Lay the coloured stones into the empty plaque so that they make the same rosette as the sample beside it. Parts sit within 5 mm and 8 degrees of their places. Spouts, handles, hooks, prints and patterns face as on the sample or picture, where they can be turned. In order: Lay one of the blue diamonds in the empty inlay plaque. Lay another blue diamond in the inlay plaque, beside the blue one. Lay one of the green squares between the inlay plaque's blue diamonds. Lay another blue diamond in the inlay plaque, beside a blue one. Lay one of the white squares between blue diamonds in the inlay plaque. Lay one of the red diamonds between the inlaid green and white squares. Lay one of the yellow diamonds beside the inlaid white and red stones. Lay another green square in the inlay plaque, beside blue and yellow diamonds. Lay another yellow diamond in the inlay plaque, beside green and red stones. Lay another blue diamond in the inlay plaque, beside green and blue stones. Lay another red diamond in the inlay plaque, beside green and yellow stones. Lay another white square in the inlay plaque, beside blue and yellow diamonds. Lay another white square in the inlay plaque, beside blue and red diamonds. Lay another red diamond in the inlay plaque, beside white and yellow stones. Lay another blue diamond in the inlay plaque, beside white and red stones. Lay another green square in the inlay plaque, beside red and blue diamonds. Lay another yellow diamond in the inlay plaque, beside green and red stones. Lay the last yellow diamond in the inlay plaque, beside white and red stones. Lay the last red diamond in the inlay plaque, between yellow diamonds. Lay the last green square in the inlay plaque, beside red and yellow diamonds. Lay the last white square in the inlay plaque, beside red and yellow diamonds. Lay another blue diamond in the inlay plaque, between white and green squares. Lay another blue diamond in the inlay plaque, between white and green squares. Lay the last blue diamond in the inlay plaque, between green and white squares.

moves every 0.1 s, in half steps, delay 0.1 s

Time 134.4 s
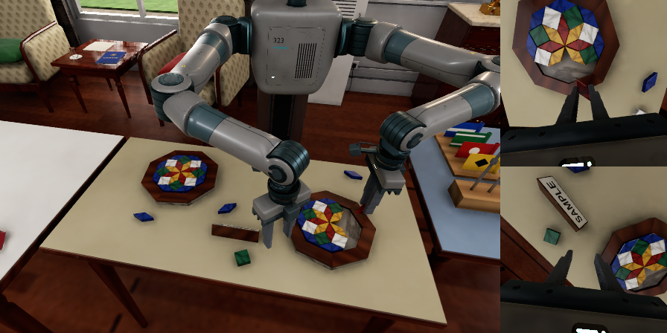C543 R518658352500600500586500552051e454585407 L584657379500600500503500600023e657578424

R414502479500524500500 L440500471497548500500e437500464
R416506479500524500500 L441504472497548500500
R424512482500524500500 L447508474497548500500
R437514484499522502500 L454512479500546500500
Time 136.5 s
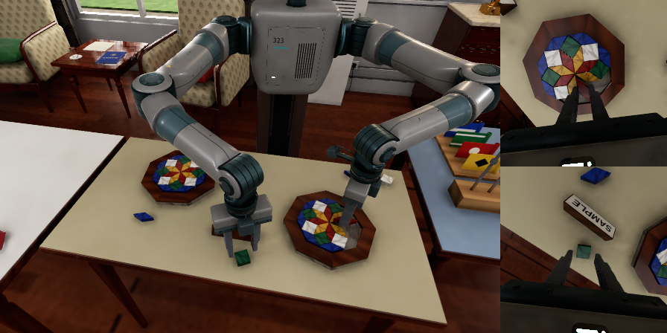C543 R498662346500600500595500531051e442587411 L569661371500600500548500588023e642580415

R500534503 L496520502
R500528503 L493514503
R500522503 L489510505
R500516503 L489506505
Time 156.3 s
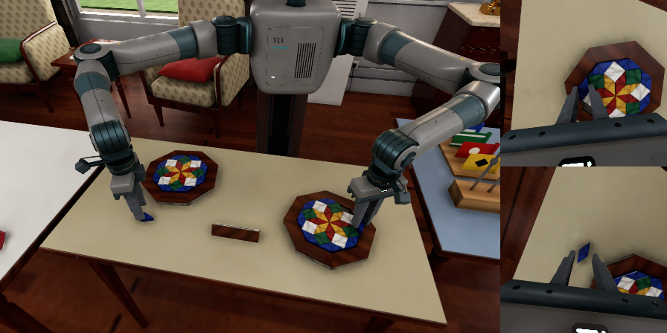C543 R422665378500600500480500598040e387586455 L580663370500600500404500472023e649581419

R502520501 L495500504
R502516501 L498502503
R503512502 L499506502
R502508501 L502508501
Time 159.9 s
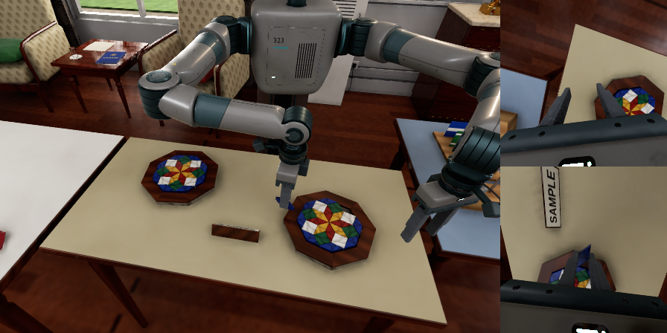C543 R530657383500600501528499596023e447584409 L605645349499600500404500472060e652575421

R647498508498518499500 L534496473
R647496508498518499500 L533496472
R643504510498518499500 L533498475
R637508508498518499500 L532498476
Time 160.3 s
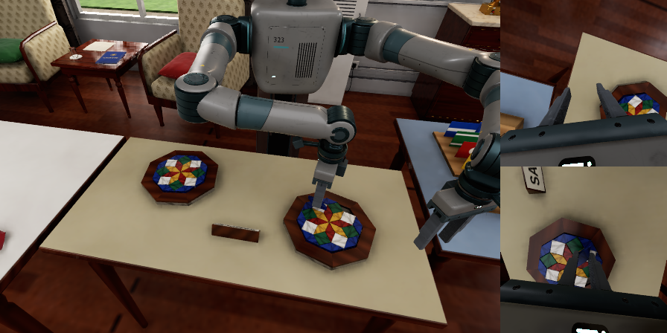C543 R557657385500600501539500592023e475584405 L612645344499600501404499472060e651575420

R620512508498518499500 L528496478
R599514507498516499500 L523496482
R562512506498512499500
hold
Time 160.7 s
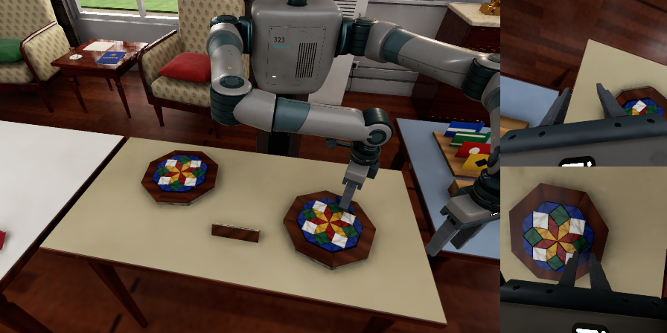C543 R573659385500600500547500588023e489585405 L616645341499600500404499472060e650575419

hold
hold
hold
L499498502
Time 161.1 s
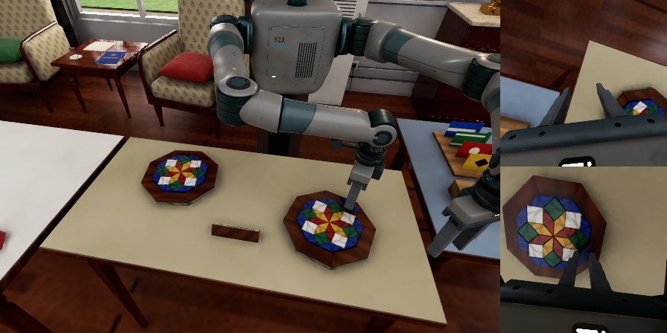C543 R576660386500600500549500587023e493586406 L616645340500600500404500472060e650575419

hold
hold
R495498504
R493498503
hold
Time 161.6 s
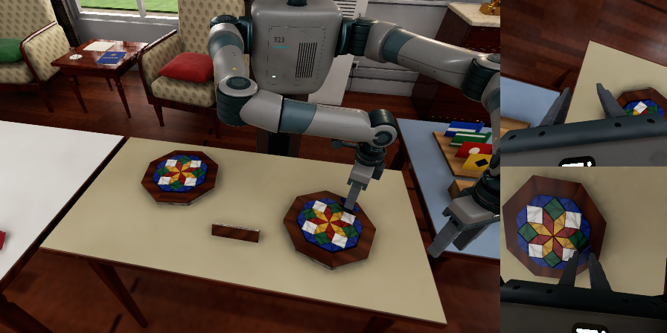C543 R576660386500600500549500587023e493586406 L617645340500600500404500472060e650575419

hold
hold
R499508502
R497518500
R497520500
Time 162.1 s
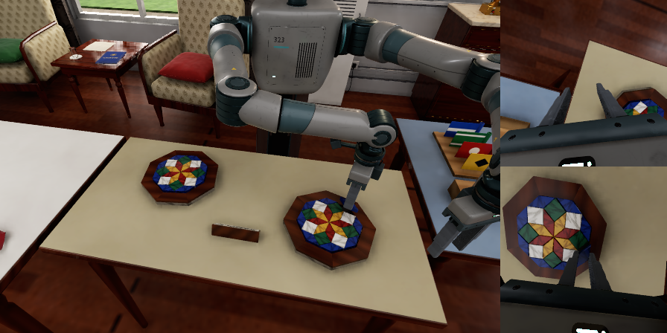C543 R575661386500600500549500587023e493587406 L617645340500600500404500472060e650575419

R496514499
R494506498
R494502498
R494504498
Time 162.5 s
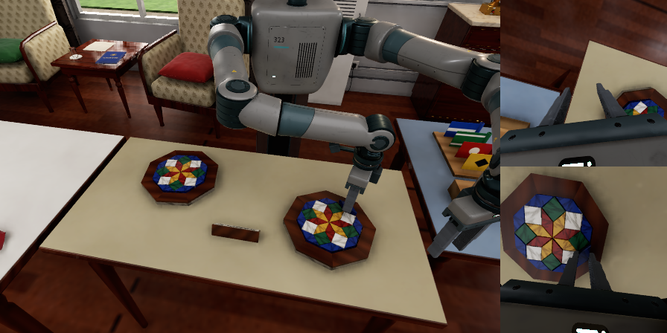C543 R575663385500600500548500587023e493588406 L617645340500600500404500472060e650575419

R494506501
R496508502
R498506503500500500510
R499504502500500500507
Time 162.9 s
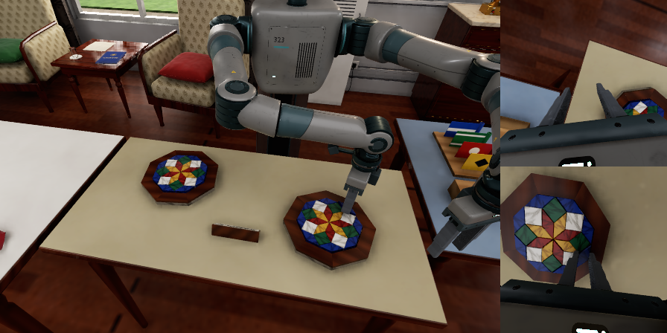C543 R574664385500600500548500587023e492589406 L617645340500600500404500472060e650575419

R499500502
hold
R498494503
R496474502
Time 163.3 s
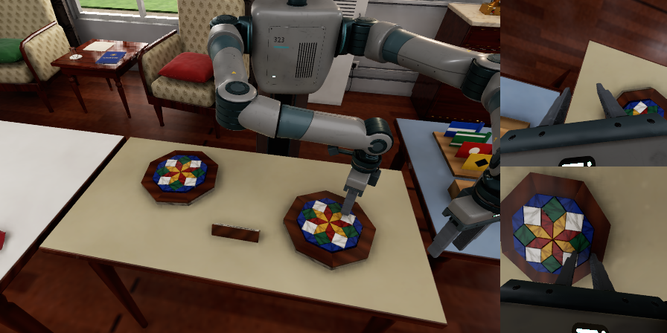C543 R575665385500600500548500587030e492589406 L617645340500600500404500472060e650575419

R490452500
R472432497
R452424495500500500530
R421428490
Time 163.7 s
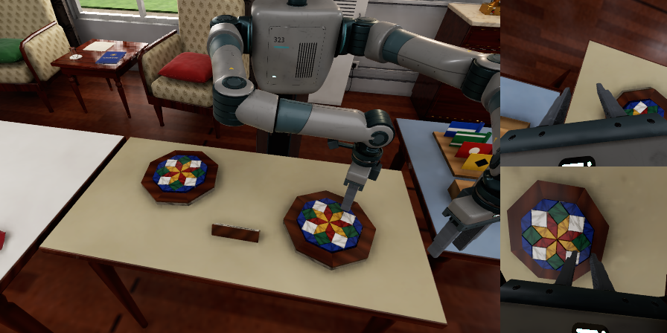C543 R572658384500600500549500587030e491586405 L617645340499600500404500472060e650575419

R396436486
R376452484
R370462482
R380472482
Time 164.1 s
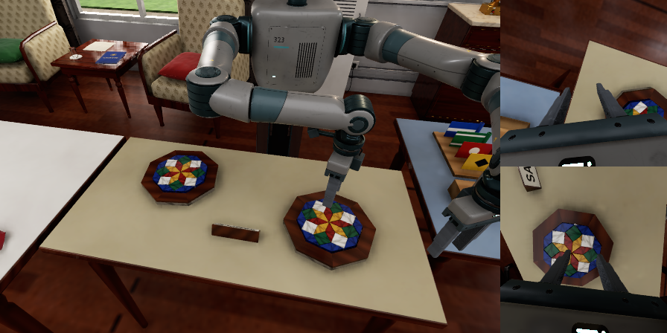C543 R556648382500600500549500587060e477580405 L616645340499600500404500472060e650575419

R401478487
R433484493
hold
hold
